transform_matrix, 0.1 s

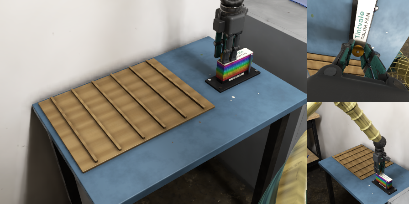R 655 -650 897, 0 1 -100, -95 31 1, 29. Base. Camera 133 187 1500, 55 -53 -64, -71 -70 -3
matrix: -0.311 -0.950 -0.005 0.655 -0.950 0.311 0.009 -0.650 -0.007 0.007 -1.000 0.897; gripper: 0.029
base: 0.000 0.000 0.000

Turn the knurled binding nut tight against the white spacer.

matrix: -0.464 -0.886 -0.007 0.655 -0.886 0.464 0.002 -0.649 0.001 0.007 -1.000 0.897; gripper: 0.025
